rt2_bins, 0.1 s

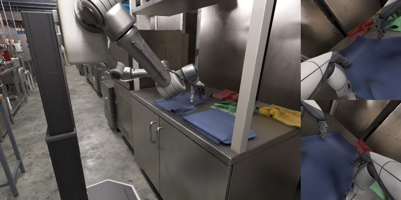R 709 -23 908, 0 1 -100, 97 23 0, 104, tips 9 -10 133, 25 112 135, 7 112 135, -12 113 132. L 692 176 906, 0 0 -100, -100 0 0, 104, tips 9 10 133, 25 -110 136, 6 -112 135, -11 -113 131. Base. Camera -52 -858 1280, 42 85 -32, 89 -45 -2

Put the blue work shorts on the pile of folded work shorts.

0 128 129 123 128 128 128 0 128 128 128 128 128 128 128 128 128 128 128 128 129 127 123 128 128 128 0 128 128 128 128 128 128 128 128 128 128 128 128 128 128 128
